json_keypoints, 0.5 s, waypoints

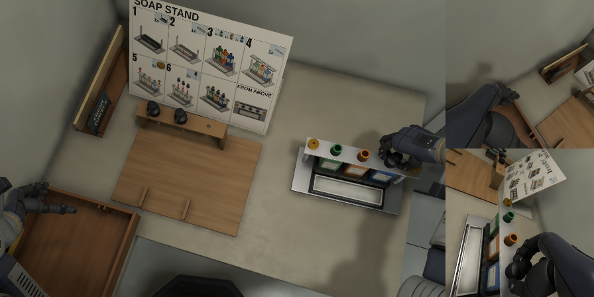R 532 -454 152, 0 0 -100, 61 79 0, 26, tips 15 26 124, 24 67 125, 6 66 125, -10 40 63, -21 39 57. L 340 302 197, 36 -56 -75, -44 -81 39, 96, tips 15 12 123, 21 -106 124, 4 -106 125, -13 -107 122, -28 -104 102. Base. Camera 173 -94 1072, 35 5 -94, 11 -99 -1
{"right": {"points": [532.2, -454.0, 272.1, 517.8, -472.0, 152.1, 545.7, -435.8, 152.1], "thumb": [14.8, 26.0, 124.0], "index": [23.8, 66.8, 125.0], "middle": [6.4, 66.5, 124.8], "ring": [-9.8, 40.1, 63.0], "little": [-21.1, 39.4, 56.7]}, "left": {"points": [297.0, 369.1, 287.1, 314.9, 255.4, 219.9, 366.0, 349.2, 174.8], "thumb": [15.1, 12.0, 123.1], "index": [21.1, -105.7, 124.2], "middle": [4.0, -106.2, 125.3], "ring": [-12.5, -106.9, 121.5], "little": [-28.1, -104.4, 102.2]}, "base": [0.0, 0.0, 0.000]}

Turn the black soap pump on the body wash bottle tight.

{"right": {"points": [532.4, -453.5, 272.2, 516.1, -453.6, 152.3, 546.6, -453.3, 152.0], "thumb": [16.3, 38.9, 120.9], "index": [22.8, 58.7, 123.4], "middle": [6.3, 61.7, 123.3], "ring": [-9.7, 40.5, 58.0], "little": [-21.0, 40.0, 53.0]}, "left": {"points": [296.4, 369.3, 287.2, 314.2, 255.5, 220.1, 365.4, 349.3, 174.9]}}
